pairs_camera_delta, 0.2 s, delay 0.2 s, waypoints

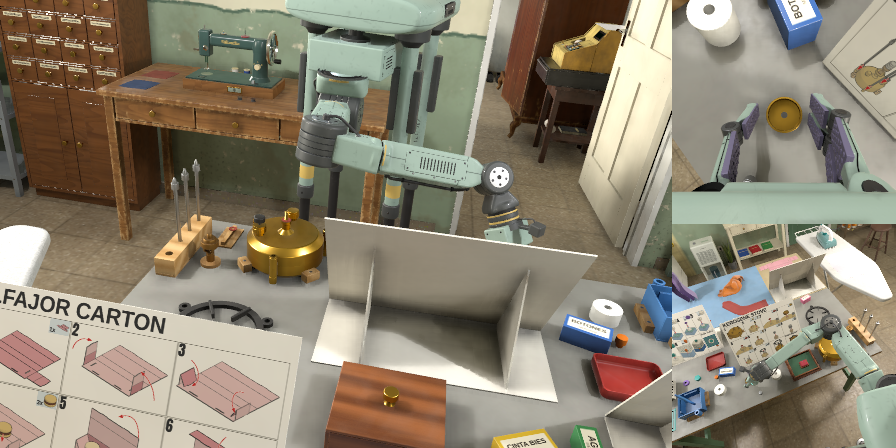R 394 141 1189, 29 96 4, -77 26 -59, 64. Base. Camera 1485, 7 -88 -47

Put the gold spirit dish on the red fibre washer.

rotation rx=+0.0 ry=+0.6 rz=+0.3 grip=-28 | base forward=+0 left=+0 turn_left=+0.0
